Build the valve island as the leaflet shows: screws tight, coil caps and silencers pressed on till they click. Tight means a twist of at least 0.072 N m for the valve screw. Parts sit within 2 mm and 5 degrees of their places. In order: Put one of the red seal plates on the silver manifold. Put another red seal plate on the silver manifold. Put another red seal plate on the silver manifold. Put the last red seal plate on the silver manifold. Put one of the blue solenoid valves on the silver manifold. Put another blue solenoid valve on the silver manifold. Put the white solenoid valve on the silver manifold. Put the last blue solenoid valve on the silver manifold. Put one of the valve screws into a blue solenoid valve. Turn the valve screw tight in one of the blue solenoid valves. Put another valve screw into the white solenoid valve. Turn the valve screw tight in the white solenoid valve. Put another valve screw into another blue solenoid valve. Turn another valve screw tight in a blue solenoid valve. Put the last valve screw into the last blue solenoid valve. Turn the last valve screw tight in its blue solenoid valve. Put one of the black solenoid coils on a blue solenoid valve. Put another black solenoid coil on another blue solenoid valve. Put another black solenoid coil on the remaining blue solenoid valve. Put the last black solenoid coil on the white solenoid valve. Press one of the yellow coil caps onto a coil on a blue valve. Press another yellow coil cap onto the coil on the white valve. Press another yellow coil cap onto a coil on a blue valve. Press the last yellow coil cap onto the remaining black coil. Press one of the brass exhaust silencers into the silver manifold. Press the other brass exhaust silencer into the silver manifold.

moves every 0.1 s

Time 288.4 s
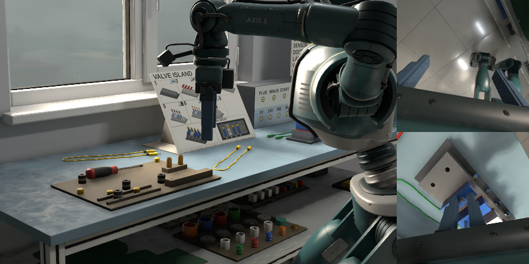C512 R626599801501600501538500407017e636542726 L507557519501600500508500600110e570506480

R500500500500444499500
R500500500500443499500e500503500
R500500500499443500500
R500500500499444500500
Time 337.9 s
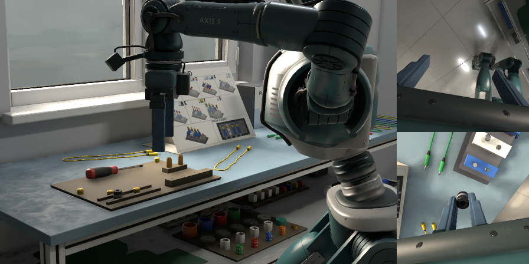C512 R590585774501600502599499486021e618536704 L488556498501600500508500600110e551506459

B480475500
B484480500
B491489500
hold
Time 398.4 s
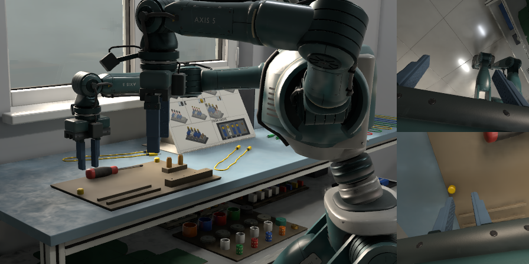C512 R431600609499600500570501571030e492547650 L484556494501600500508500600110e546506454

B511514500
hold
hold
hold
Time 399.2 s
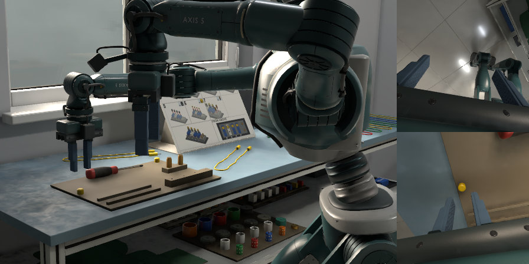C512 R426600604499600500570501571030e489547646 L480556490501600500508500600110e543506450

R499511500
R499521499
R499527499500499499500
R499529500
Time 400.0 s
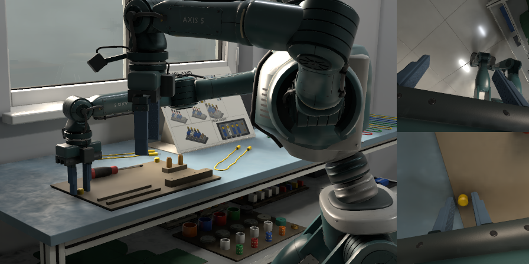C512 R426616604500600499569500572030e490554643 L480556490501600500508500600110e543506450

hold
R500500500500500500470
hold
hold
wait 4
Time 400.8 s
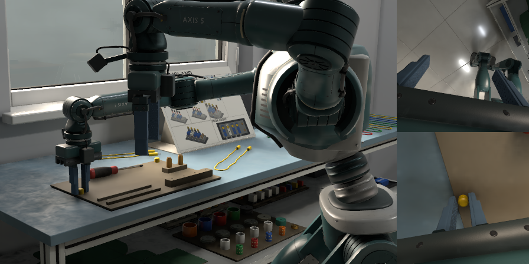C512 R426616604500600499569500572017e490554643 L480556490501600500508500600110e543506450

hold
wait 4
R501500500
hold
hold
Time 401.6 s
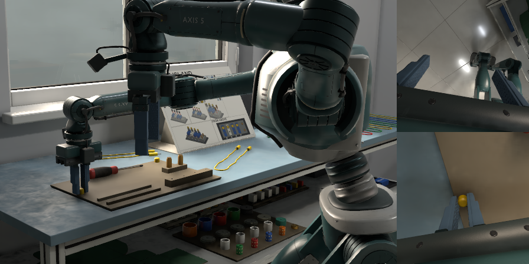C512 R426616604500600499569500572016e490554644 L480556490501600500508500600110e543506450

hold
R500486500
R500469500
R500453500
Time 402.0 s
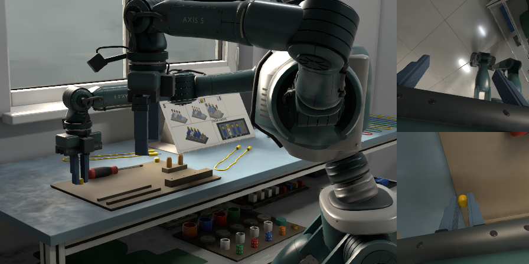C512 R426607604500600500569500572016e489551645 L480556490501600500508500600110e543506450

R502444500
R507443505
R514449513
R526465527
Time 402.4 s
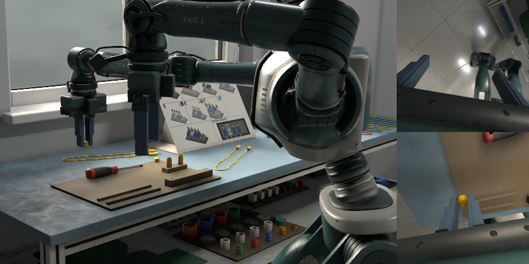C512 R430583608499600500569501572016e490540651 L480556490501600500508500600110e543506450

R538483539
R544494545
R545499546
R545500545e536500552
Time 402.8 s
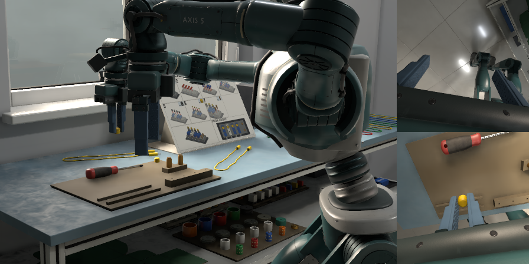C512 R447580626498600500570501572016e501541677 L480556490501600500508500600110e543506450

R545501545e539496548
R545502546e545498544
R545502545
R545502545
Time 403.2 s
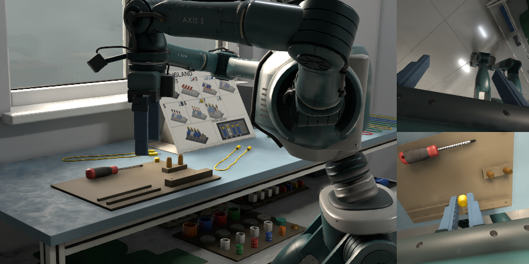C512 R466580646499600500570501572016e521540697 L480556490501600500508500600110e543506450

R545501545
R545501546
R545501545
R545501545
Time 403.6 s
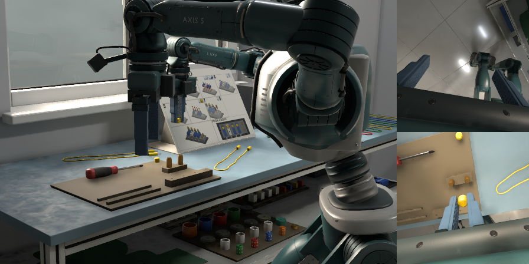C512 R488580669499600500570500572016e547540709 L480556490501600500508500600110e543506450

R545502545
R544501545
R545500546
R545500546
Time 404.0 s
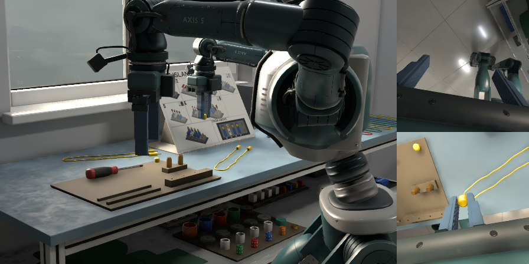C512 R506580687500600501569500572016e576538710 L480556490501600500508500600110e543506450

R544501545
R545501545e550499483
R545500545
R545500545
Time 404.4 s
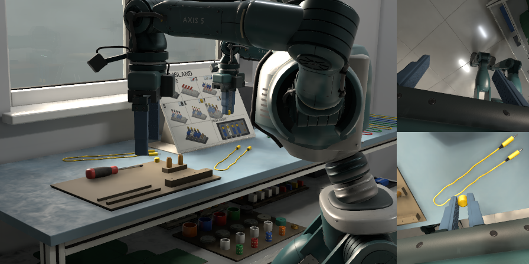C512 R528580710500600500569500572016e600536703 L480556490501600500508500600110e543506450

R545501545
R544501545e527502483
R544501545
R544501544
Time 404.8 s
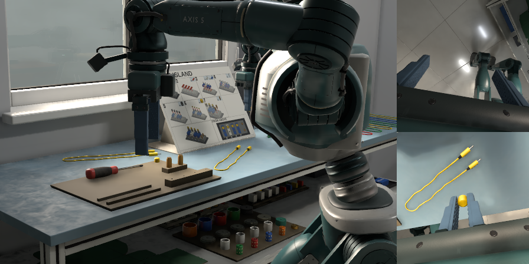C512 R547580730500600500570500572016e612536695 L480556490501600500508500600110e543506450

R544500544
R544501545e506501495
R543504544e503503497
R538508539501500500500e499502501
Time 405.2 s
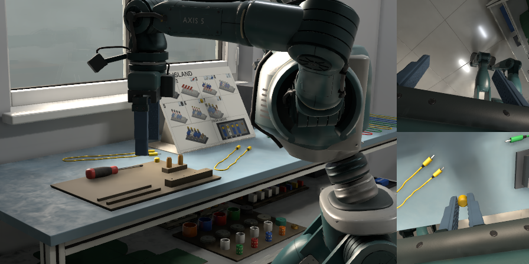C512 R566581750500600500570499572016e615536693 L480557490501600500508500600110e543506450

R531511532e497502503
R518512520
R507511509
R501506503
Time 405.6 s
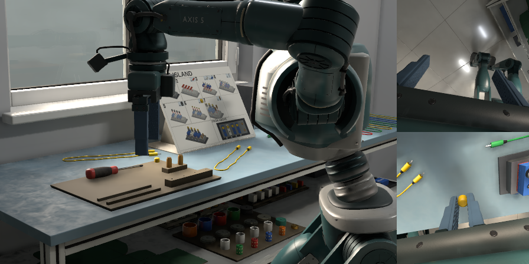C512 R574586757501600501570499572016e614537694 L480556490501600500508500600110e543506450

R499502501
hold
hold
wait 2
B499498500
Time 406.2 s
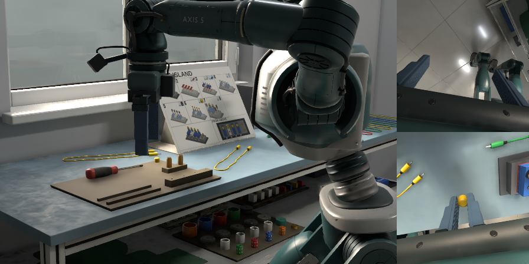C512 R573586757501600501569499572016e614537694 L480556490501600500508500600110e543506450

B495494500
B491489500
B486483500
B482478499
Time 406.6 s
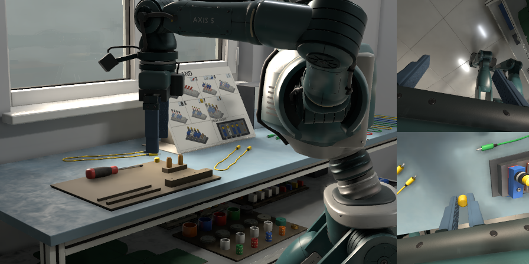C512 R577586761501600501569499572016e618537698 L484557494501600500508500600110e547506454

B478474499
B475470500
B474467500
B473466499
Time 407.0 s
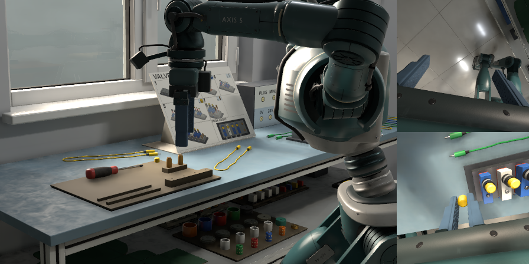C512 R591586776501600501570499572016e630537710 L497556508501600500508500600110e558506467

B472466499
B472466500
B473467500
B475469499
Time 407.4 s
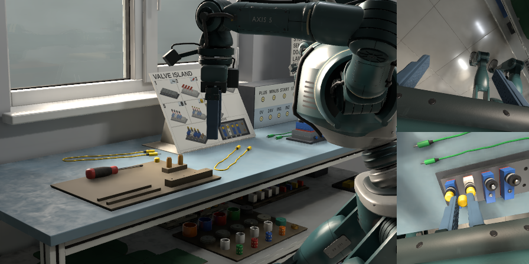C512 R605586790501600501570499572016e644537724 L511556523501600500509500600110e572506481

B478473499
B481477500
B485482500
B489487500
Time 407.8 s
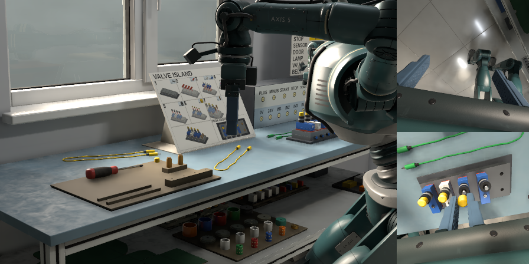C512 R614586799501600501570499572016e653537734 L519556532501600500509500600110e581506491

B494493500
hold
hold
hold
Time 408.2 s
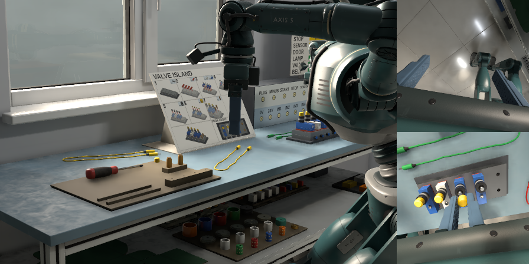C512 R615586799501600501570499572016e655537736 L520556532501600500509500600110e583506492

hold
hold
hold
R497506499
R495511498501500500500
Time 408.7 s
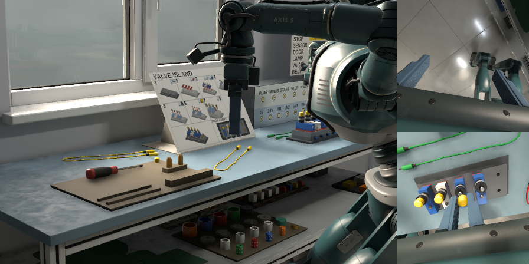C512 R614587799501600501570499572016e655537736 L520556532501600500509500600110e583506492

R497508498
hold
hold
hold
R500501500
